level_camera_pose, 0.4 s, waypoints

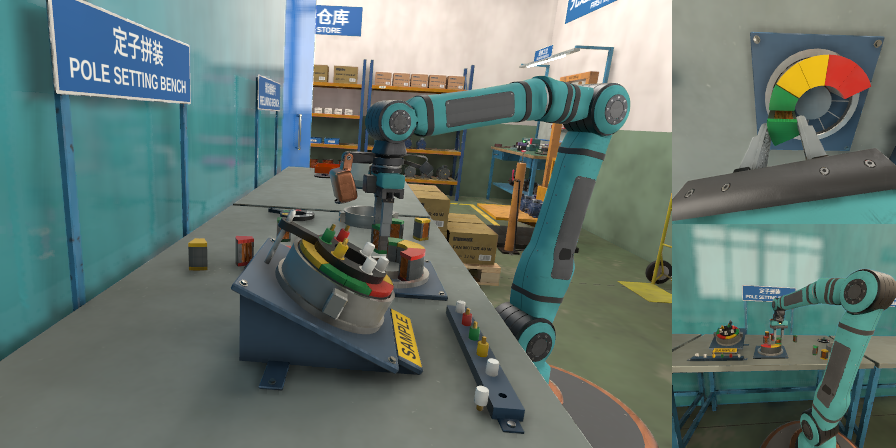R 111 228 933, 0 100 -1, 20 -1 -98, 37. Base. Camera 321, 1 23 97, 100 -6 0
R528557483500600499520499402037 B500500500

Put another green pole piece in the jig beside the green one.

R528563483500600500521500402026
